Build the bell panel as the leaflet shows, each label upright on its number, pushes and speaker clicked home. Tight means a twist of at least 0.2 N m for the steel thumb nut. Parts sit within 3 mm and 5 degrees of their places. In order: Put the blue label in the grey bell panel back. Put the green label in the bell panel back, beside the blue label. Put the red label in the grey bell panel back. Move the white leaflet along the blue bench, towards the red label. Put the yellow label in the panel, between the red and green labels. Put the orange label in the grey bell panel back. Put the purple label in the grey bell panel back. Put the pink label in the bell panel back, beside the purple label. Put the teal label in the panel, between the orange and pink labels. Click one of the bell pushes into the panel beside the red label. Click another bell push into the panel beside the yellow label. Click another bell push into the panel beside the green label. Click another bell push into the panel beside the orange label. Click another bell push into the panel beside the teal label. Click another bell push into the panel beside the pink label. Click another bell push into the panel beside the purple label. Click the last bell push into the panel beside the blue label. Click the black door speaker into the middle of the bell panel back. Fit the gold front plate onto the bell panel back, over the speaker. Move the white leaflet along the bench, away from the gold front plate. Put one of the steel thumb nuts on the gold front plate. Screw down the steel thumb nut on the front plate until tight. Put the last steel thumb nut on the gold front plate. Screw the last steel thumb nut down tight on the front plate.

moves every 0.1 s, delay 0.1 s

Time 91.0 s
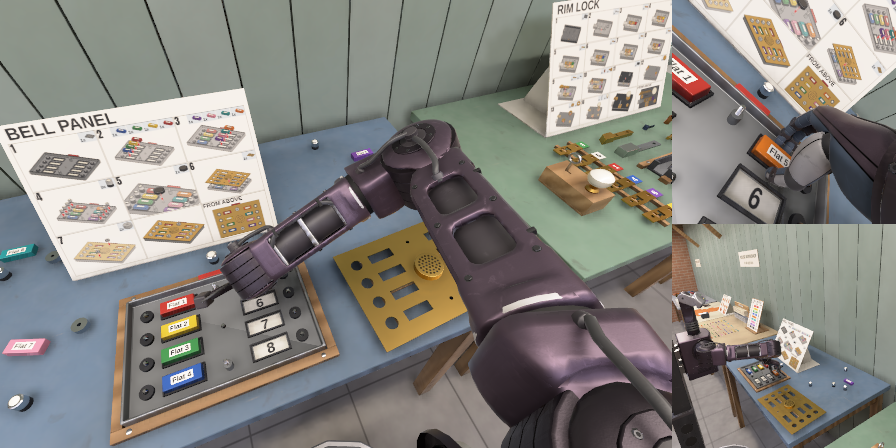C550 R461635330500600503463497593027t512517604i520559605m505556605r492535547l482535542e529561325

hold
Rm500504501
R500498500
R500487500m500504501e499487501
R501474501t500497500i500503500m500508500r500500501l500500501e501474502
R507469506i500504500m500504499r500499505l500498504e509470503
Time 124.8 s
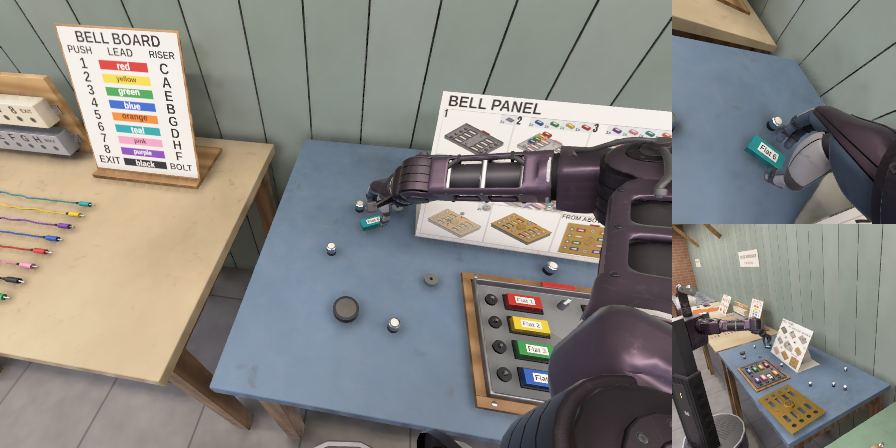C550 R525628367500600500469500595035t513516604i520564606m505563605r492534555l482533550e584557309

hold
hold
hold
hold
R499507498
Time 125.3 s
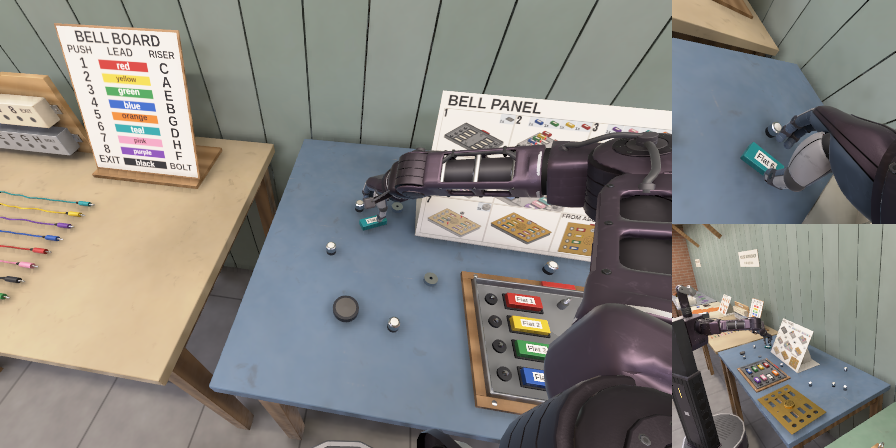C550 R524628369500600500467500595036t513516604i520564606m505564605r492534555l482533550e582557311

R499515498t500505500i499493500m500495500
R499520498
R500517499t500505500i500493500m500495500
R500511499t500504500i500493500m500495500
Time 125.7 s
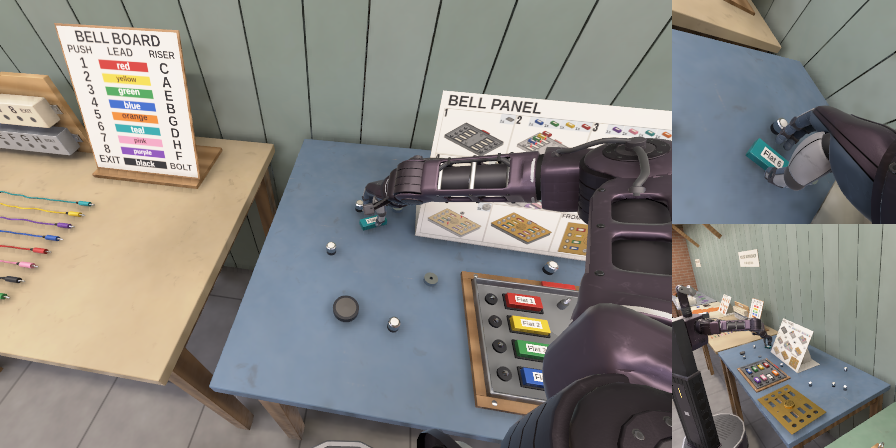C550 R524633369500600500468500595028t513519604i520559606m505560605r492534555l482533550e581559311

Rt500504500i500493500m500495500
Rt500501500i500497499m500495500
Rt500499500i500499499m500494500
Rt500504499i500495499m500498499
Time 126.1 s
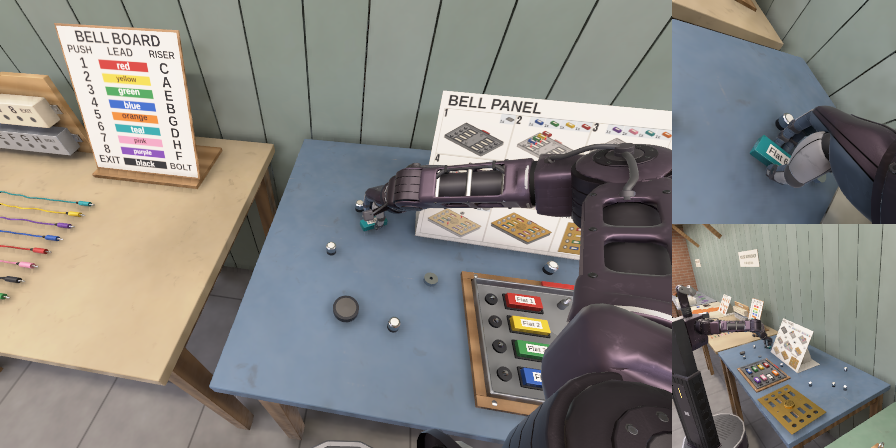C550 R524636369500600500468500595021t513520605i520554606m505555606r492534555l482533550e580560312

Rt501511497i499493498m500498498r500500499l500500499
Rt501517496i499491498m500496498r500500497l500500498
Rt502517496m500494498
Ri498491497l501500498
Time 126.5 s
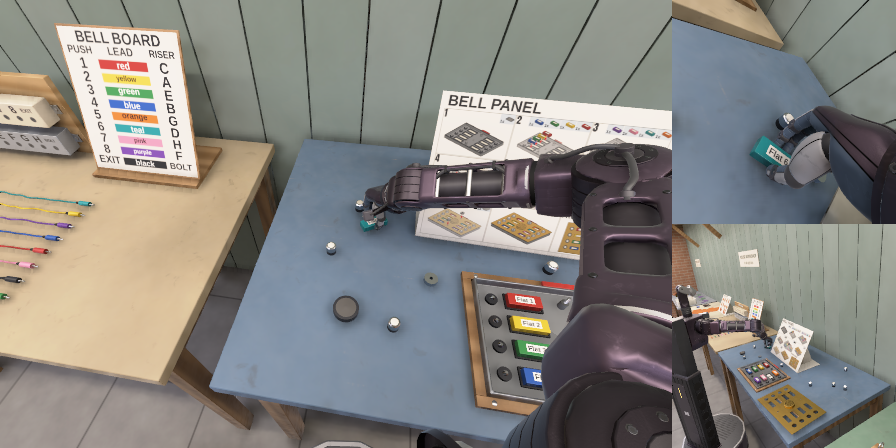C550 R524636369500600500468500595020t512521604i520553606m505554605r492534554l482533549e580560312

R499492499t502515496i498490497m499494497r500500498l501500498
R499480499r500500498
R503471495r500500498l500500498
R509471487
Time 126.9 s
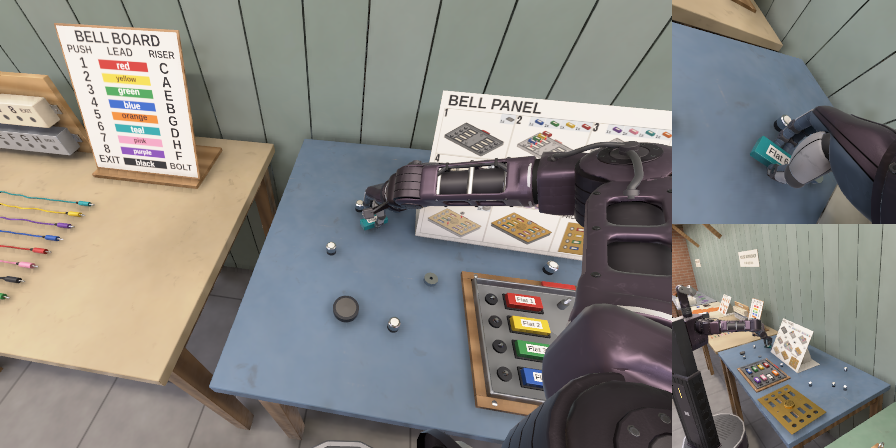C550 R524633369500600500468500595019t512522604i520553606m505554605r492534552l483533547e581559311

R518476476r500500498l500500498
R527483464e535490470
R536489458
R542495458499499500500t503515496r500501498l500501499
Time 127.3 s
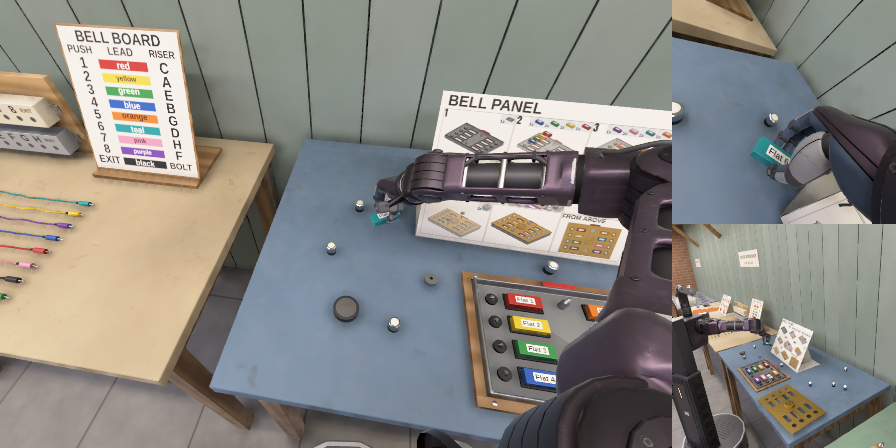C550 R530624361500600501468499595019t512522604i520553606m505554605r492534549l482533545e591555304

R541499470
R535500487
R523500501
R511500504
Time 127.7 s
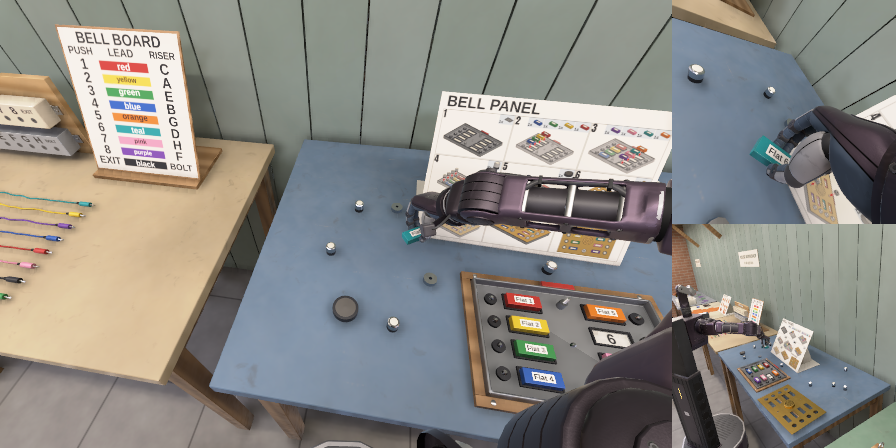C550 R545623350500600500467500594019t513521604i520553606m505554605r492535548l482534544e602555289

R503500502t502515496m500495499r499501499l500501499
hold
hold
B500500499
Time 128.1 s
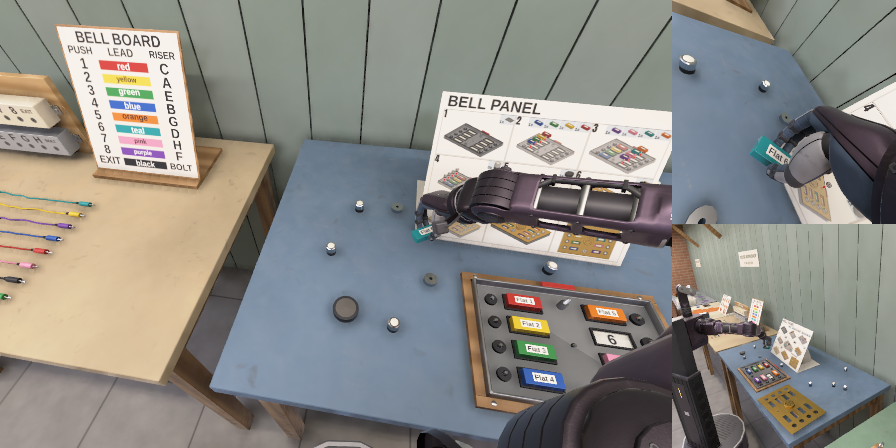C550 R548623351500600500467500594019t513522604i520553606m505554605r491535547l482535543e604555287

B498500492
B495499480
B492498464
B489497450
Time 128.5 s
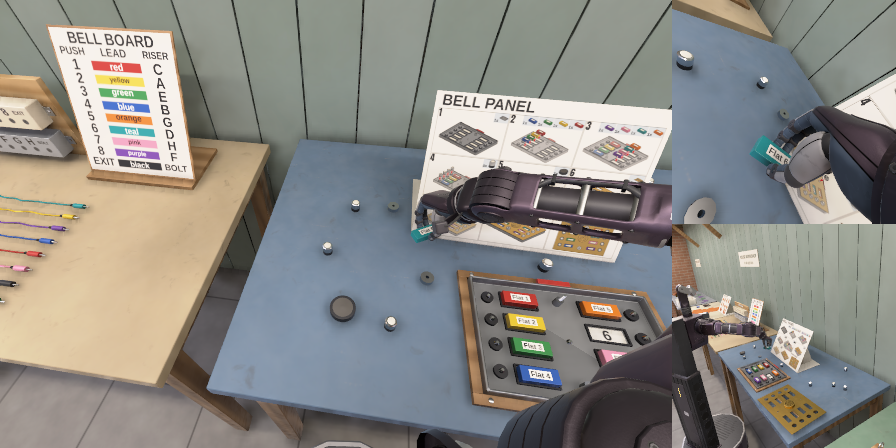C550 R548623351500600499467500594019t513522604i520553606m505554605r491535547l482535543e604555287

B486497438
B483497430
B482497424
B482496423
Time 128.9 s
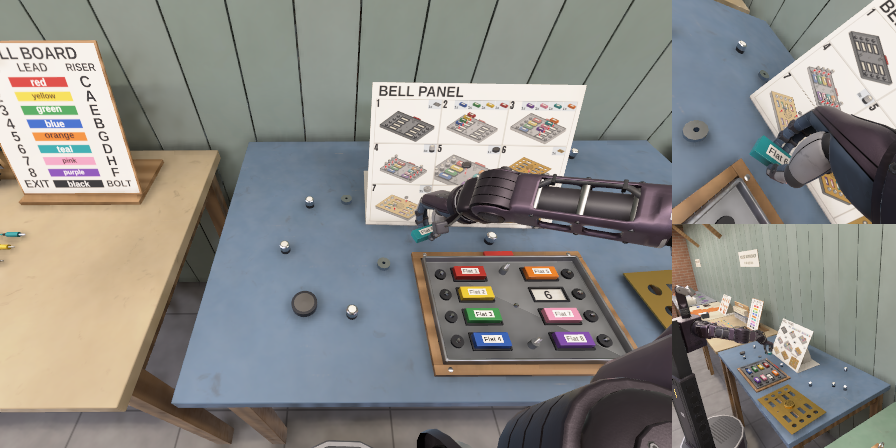C550 R548623351500600499467500594019t513522604i520553606m505554605r491535547l482535543e604555287

B483496424
B484497429
B485498437
B487498447
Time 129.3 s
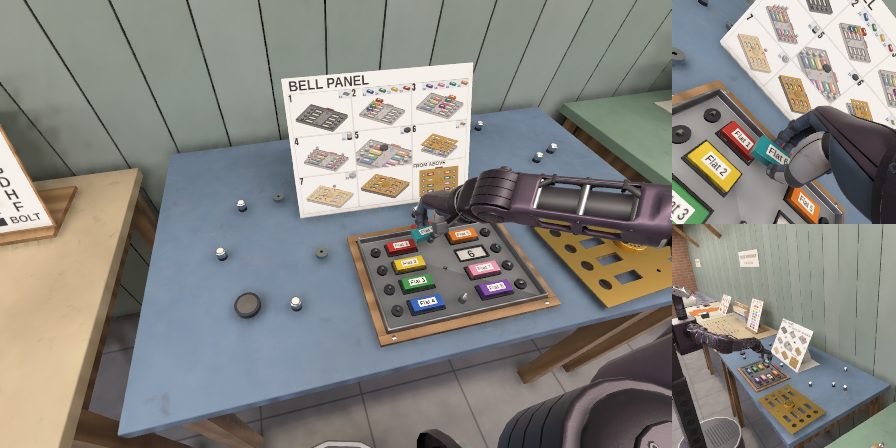C550 R548623351500600500467500594019t513522604i520553606m505554605r491535547l482535543e603555287

B491498461
B495498476
hold
hold
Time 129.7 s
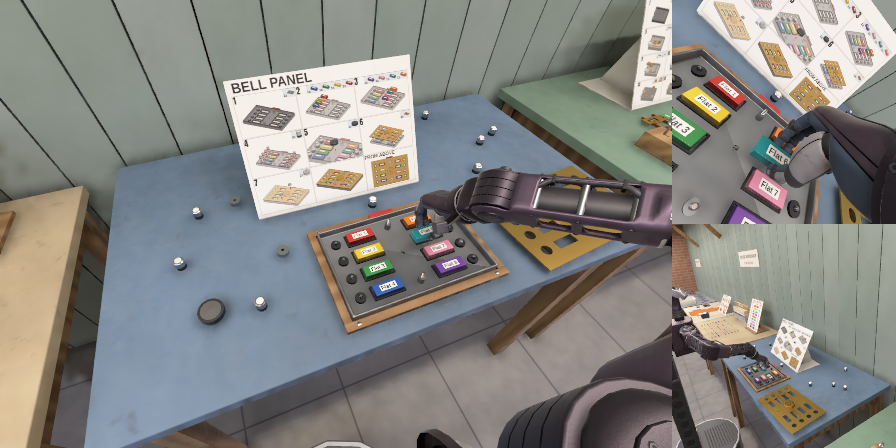C550 R548623351500600500467500594019t513522604i520553606m505554605r491535547l482535543e603555288

hold
hold
hold
R502507508498501497500
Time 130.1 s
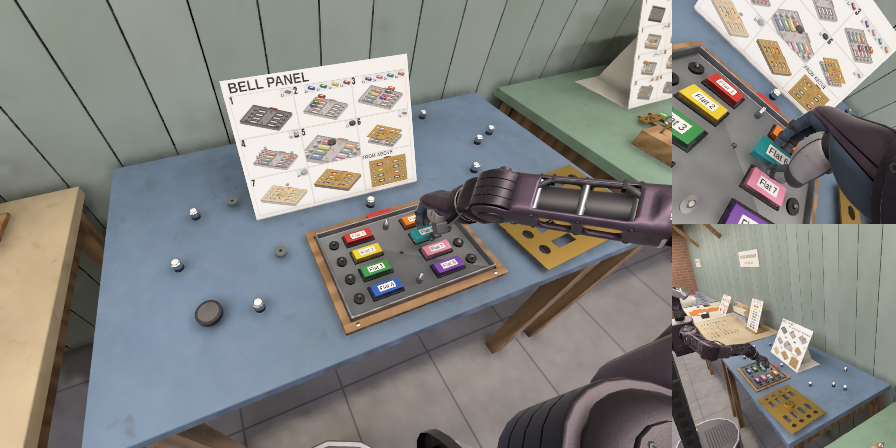C550 R548623351500600500467500594019t513522604i520553606m505554605r491535547l482535543e604555287

R505515518495502494500i498489496m500495498r500501500
R506520524493502492500
R506519523494502492500
R504512515
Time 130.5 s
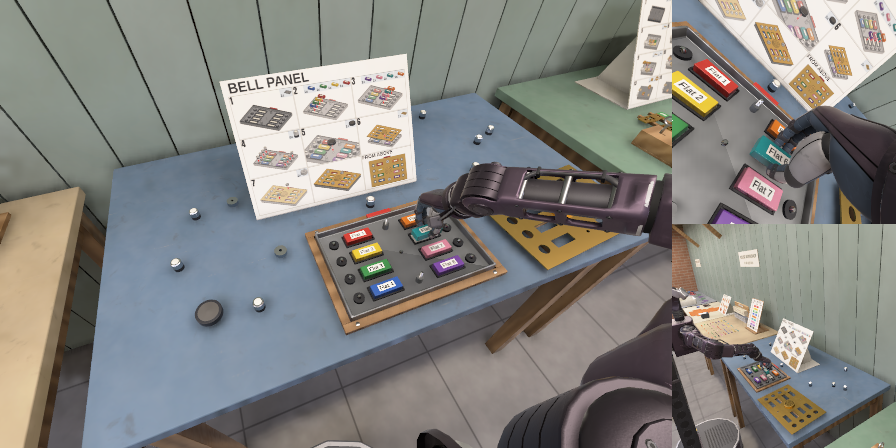C550 R550627356506600494469507595019t513521604i520553606m505554605r491536547l482535543e600555293

R502505506499501497500
R500499500500500499500
hold
R499499499
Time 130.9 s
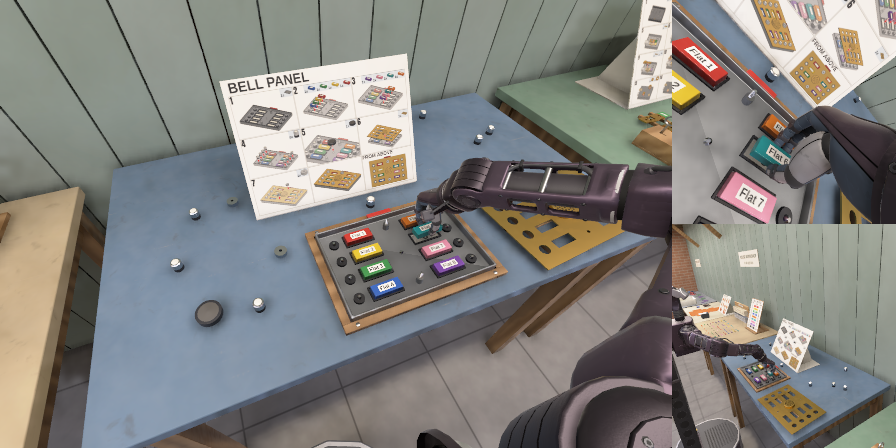C550 R552631360510599491470512595019t513521604i520553606m505554605r491536547l482535543e596556298

hold
R499502499
R499505499
R499507500501499500500
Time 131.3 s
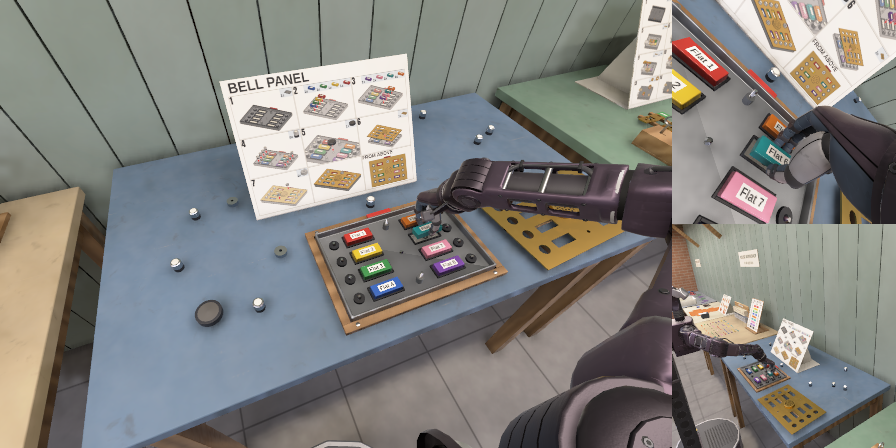C550 R551631360510599491470512595019t513521604i520553606m505554605r491536547l482535543e596556297

R498507501
R498506500503500504500
R500506498507500509500
R502505496509500511500
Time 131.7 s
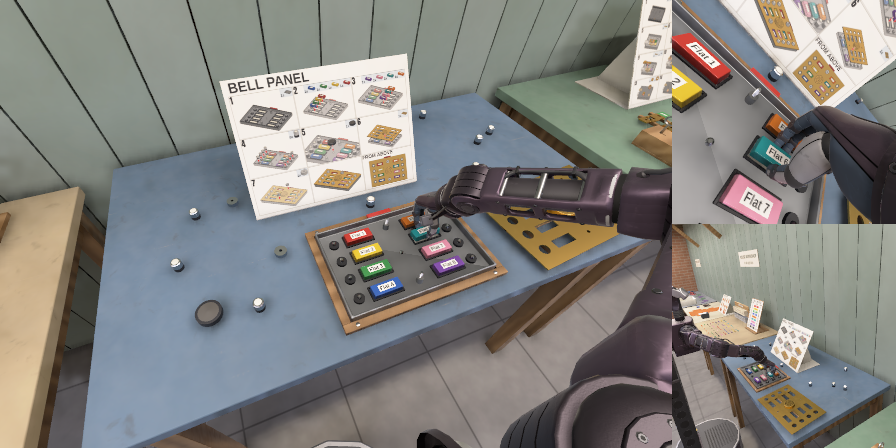C550 R551634360508600494469508595019t513521604i520552605m505553605r491536547l482535543e596557298

R502504497
hold
hold
hold
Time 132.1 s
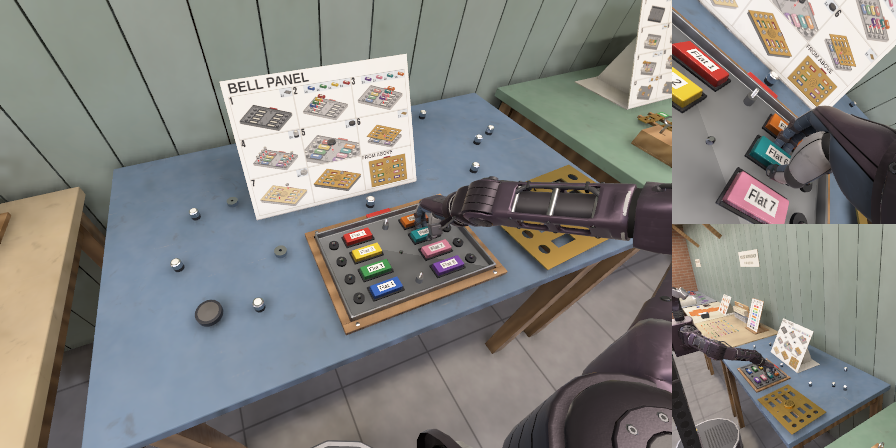C550 R551635360499600501469499595019t513521604i520552605m505553605r491536547l482535543e599558294

Rt501511497i499492497m500497499
R499500499t500504499i500497499m500499499
Rt500499500i500501500m500501500
R499497499t500497500i500503500m500503500
R499486499t500496500i500505500m500505500
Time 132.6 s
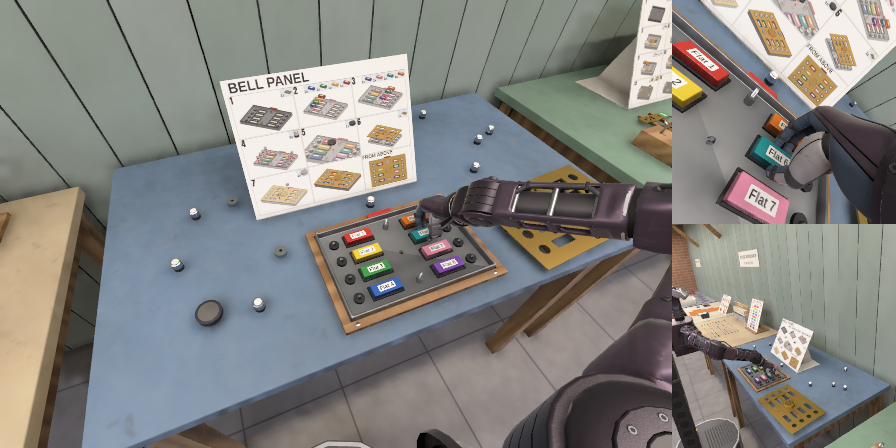C550 R551635360499600500469499595021t512519604i521553605m505554605r491536547l482535543e599558294

R498473501500501500500t500499500i500505500m500503500r500500501l500500501
R488468510500506500500t500497500i500507500m500506500
R476473520500511500500t500499500r500498505l500498504
R464484530500517500500r500499503l500499503e470496536
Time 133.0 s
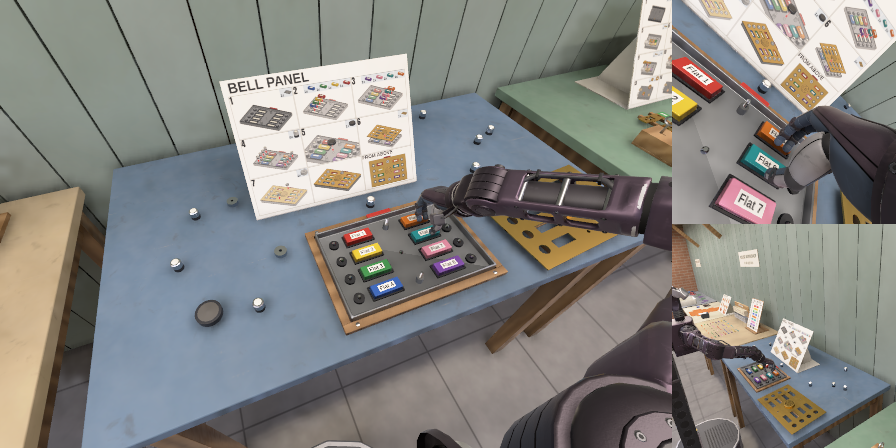C550 R550627361499600500471499596029t512517605i520559605m505558605r491536548l482535544e600556293

R457493537500520500500t501501500r500498505l501497503
R454498539500522499500r500499504l501499503
R455501538500521499500r500499504l501499503
R460508533500519499500r500500502
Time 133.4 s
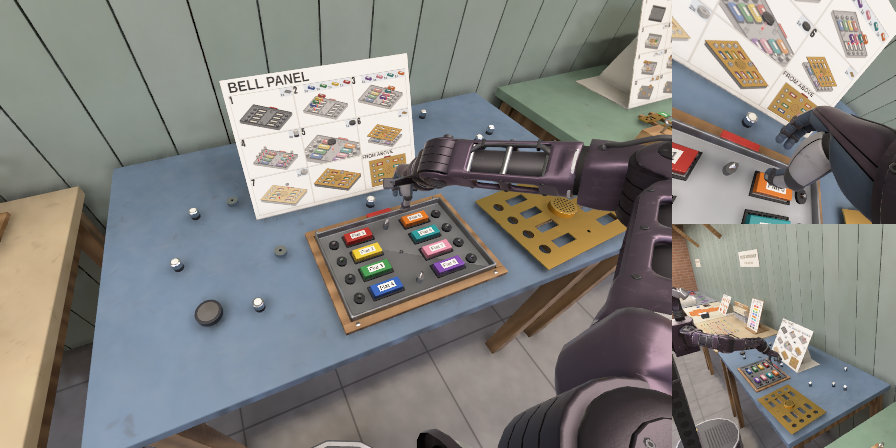C550 R536623374499600500495500600033t513516604i520562605m505562605r492534553l482532548e585555308

R468515527501515500500
R481514515501509500500
R492507506501504500500
hold
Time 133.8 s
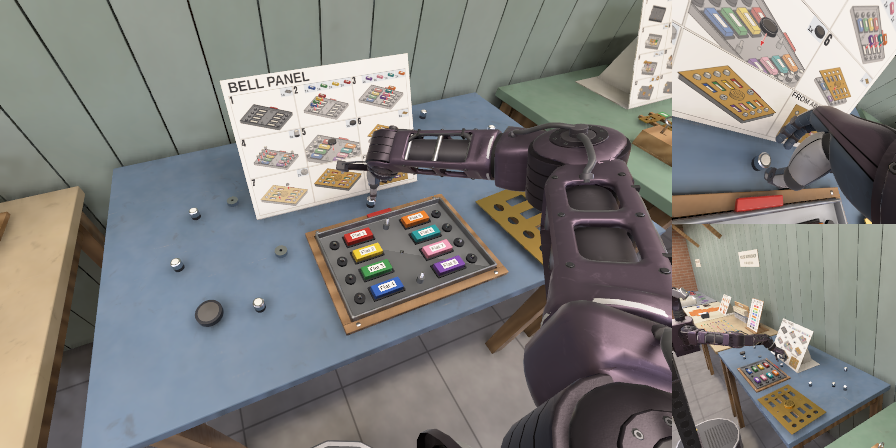C550 R524627385500600500515500599033t513517604i520562605m505562605r492534555l482532550e568559318

hold
hold
R500506498
R501513497t500505500i499495500m500496501
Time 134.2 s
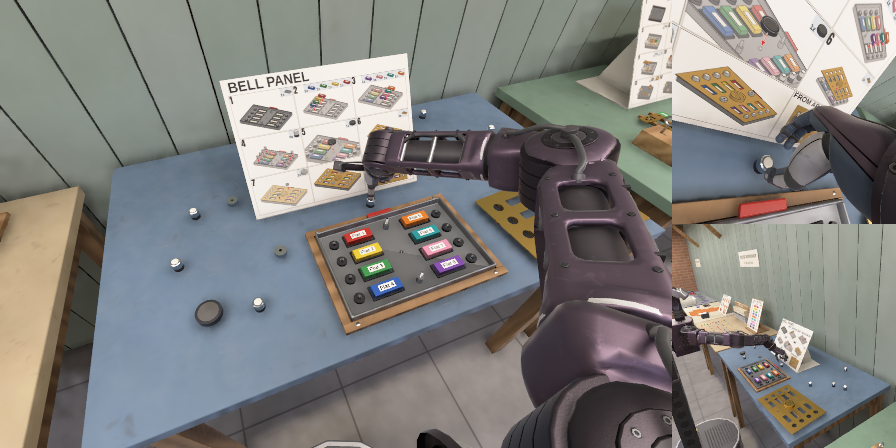C550 R523627385500600500516500599033t513517604i520562605m505562605r492534555l482532550e567559319

R501519497e496507501
R500520498t500505500i500495500m500496500
R499514499t500504500i500495500m500494500
Rt500504500i500495500m500494500
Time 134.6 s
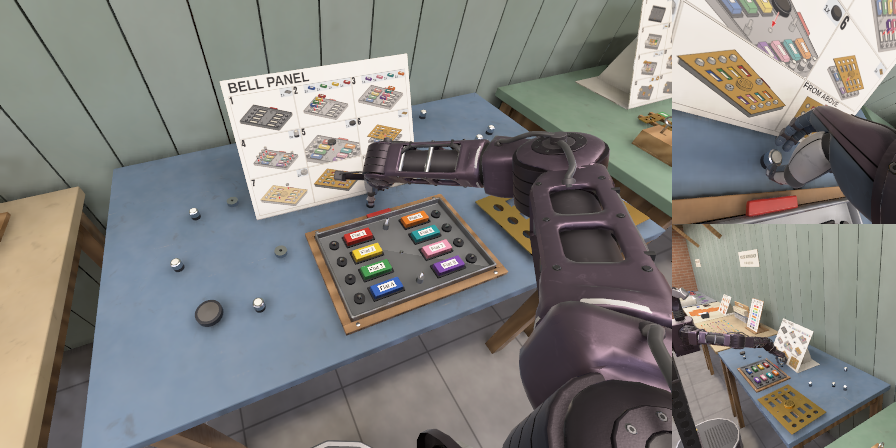C550 R524634385500600500516500599024t513521604i520557605m505558606r492534555l482532550e566562319

Rt499504500i500494500m500495500
Rt499504500i500494500m500494500
Rt500502499i500498499m500498499
Rt501508497i499497498m500496498r500500499
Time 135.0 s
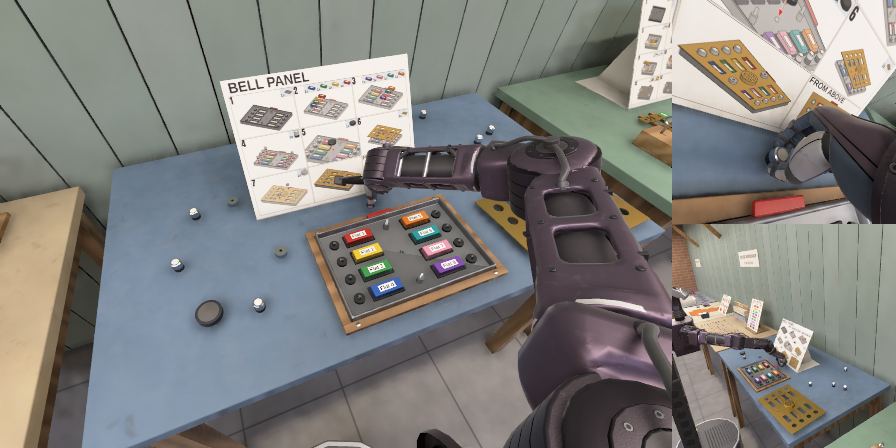C550 R524635385500600500516500599016t512524605i520552606m505553606r492534555l482532550e566563319

Rt502514496i499496498m499495497r500500497l500500498
Rt502516495i499494498m499494497
Rt502514496l501500498
Ri499493498m500493497r500500498l501501498
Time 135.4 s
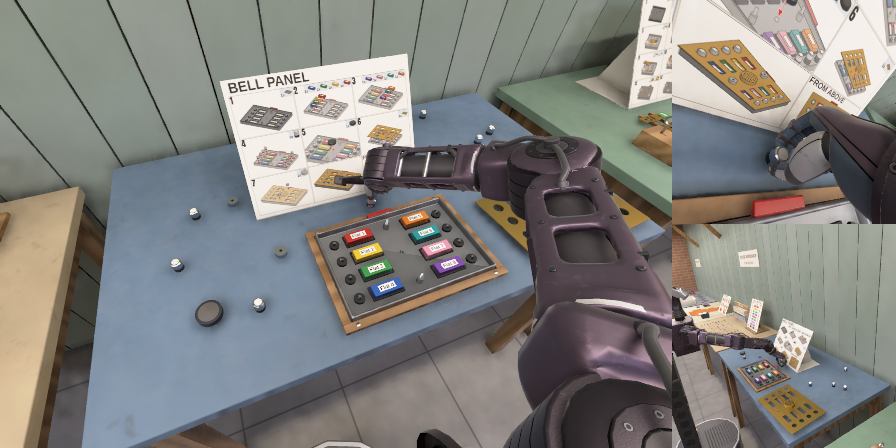C550 R524635385500600500516500599014t513525604i520552605m505552605r492534553l482532548e566563319

Rt501513496r500500498
Rr500500498l500500498
hold
R500499498r500500498l500500498
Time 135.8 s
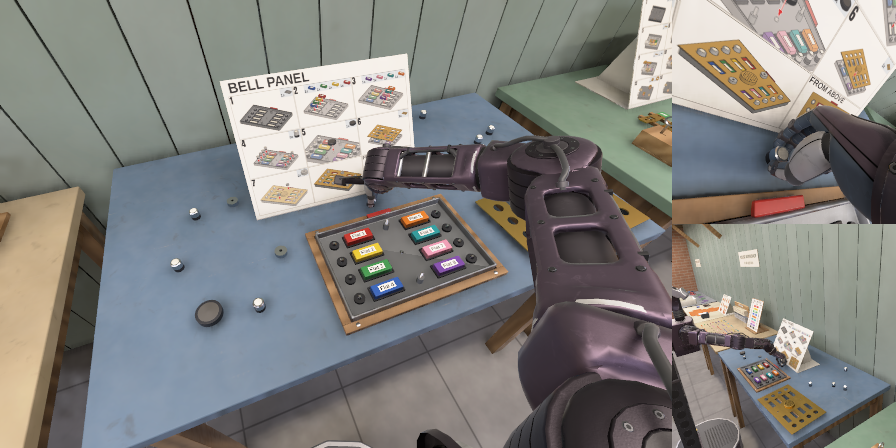C550 R524635385500600500516500599014t513525604i520552605m505552605r492534551l483533546e566563319

hold
hold
Rr500501499l500501499
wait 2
R500485499
R499472498m500494498r500501499l500501499
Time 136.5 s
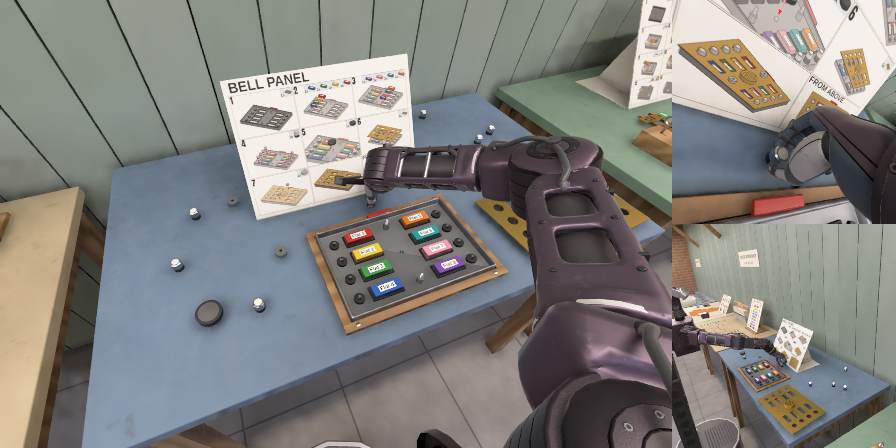C550 R524635384500600500516500599014t513525604i520552605m505552605r492534548l482534544e566563319

R493467491500496500500
R487474480500492499500
R479483469500487499500
R474489461500483500500e510491496
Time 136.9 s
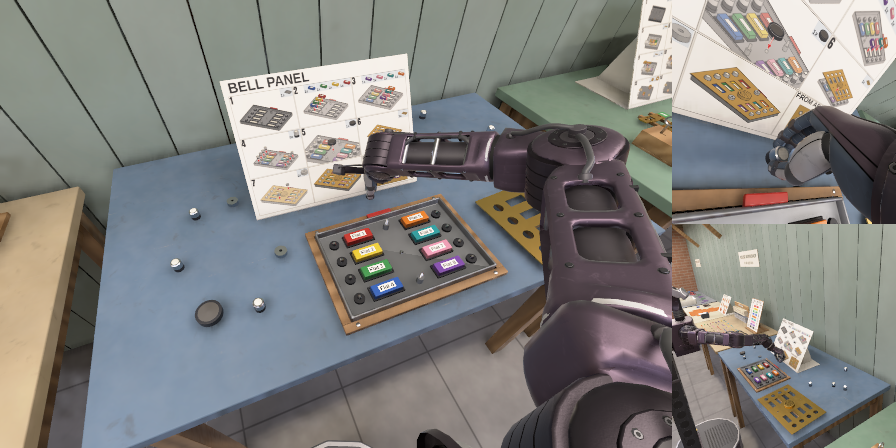C550 R522626382500600500512500599014t513525604i520552605m505552605r492535547l482535543e569558318

R471495457499480500500
R470498456499480500500
R470501456499480500500
R471503457500481500500
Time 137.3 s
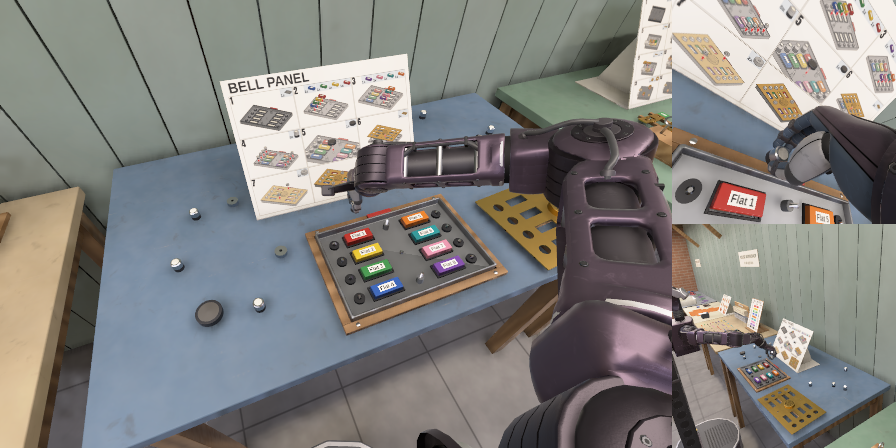C550 R511623367501600500488500599014t513526604i520552605m505552605r492535547l482535543e573556317

R476508464500484500500
R483512474500488500500
R490510485499493501500
hold
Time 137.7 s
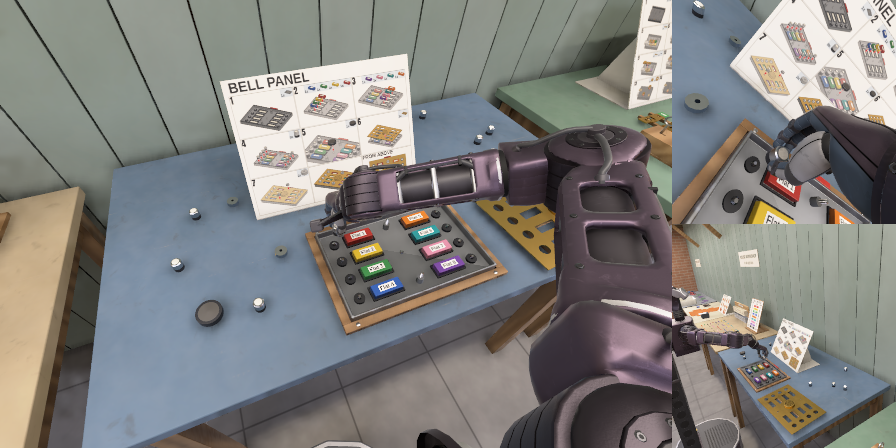C550 R502625353501600501467499594014t513526604i520552605m505552605r492535547l482535543e572558317

hold
hold
R500505499502500499500
R500510499503500499500e497504501
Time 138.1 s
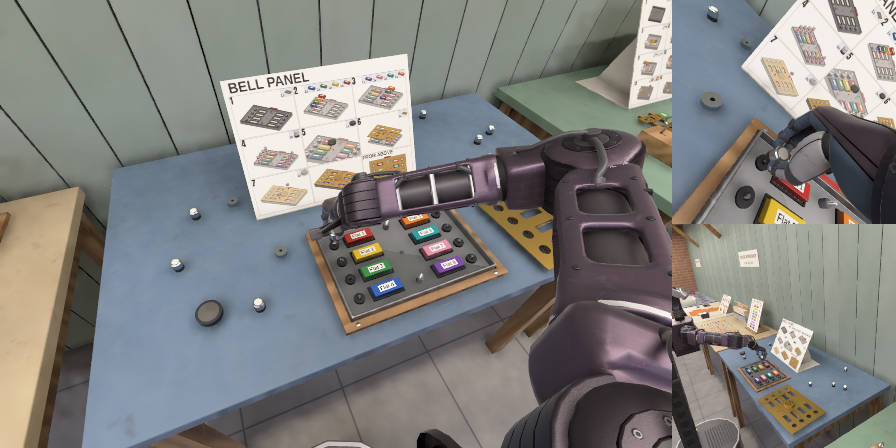C550 R501627352500600500465500594014t513526604i520552605m505552605r492535547l482535543e572559317

R499514498
R499512499t501510497i499494498m500495498r500501500
R499508499t500503499i499498499m500498499
R500504499501500500500t500499500i500501500m500501500r500499500
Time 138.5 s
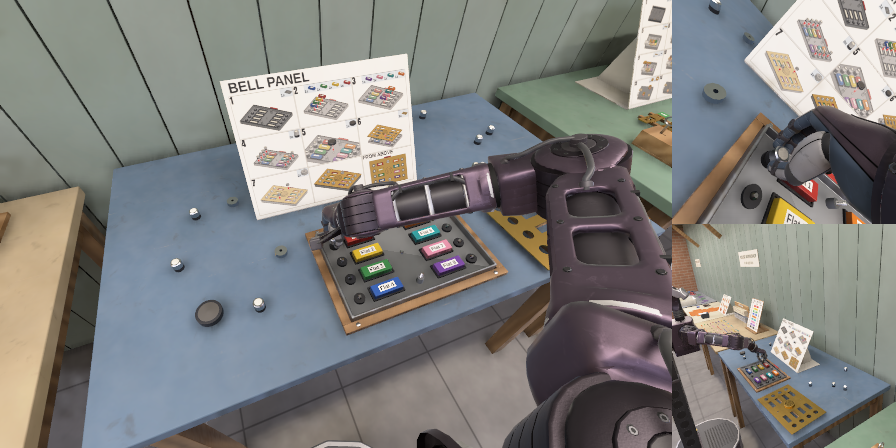C550 R501632352501600502465498594014t513525604i520552605m505552605r492536547l482535543e571561317

Rt500497500i500503500m500503500r500499500
R500497499
R499489500498500500500
R499482501497500500500t500505500i499495500m500495500r500499508l501498507
